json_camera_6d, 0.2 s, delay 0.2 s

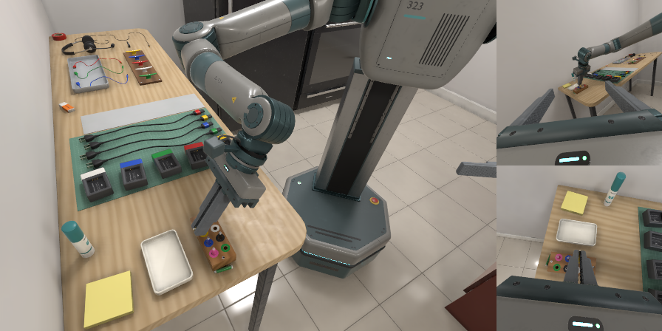R -98 125 536, -51 77 38, -49 -62 61, 5. L 382 49 415, -99 -8 11, 13 -62 78, 128. Camera 514, 6 -72 -69
{"right": {"position": [-0.098, 0.125, 0.536], "rotation": [-0.712, -0.125, -0.691, -0.487, -0.622, 0.614], "gripper": 0.005}, "left": {"position": [0.382, 0.049, 0.415], "rotation": [-0.003, -0.784, -0.621, 0.133, -0.616, 0.777], "gripper": 0.128}}

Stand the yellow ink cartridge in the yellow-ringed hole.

{"right": {"position": [-0.091, 0.125, 0.541], "rotation": [-0.528, -0.352, -0.773, -0.486, -0.621, 0.615], "gripper": 0.000}, "left": {"position": [0.382, 0.049, 0.415], "rotation": [-0.003, -0.785, -0.620, 0.132, -0.615, 0.777], "gripper": 0.128}}
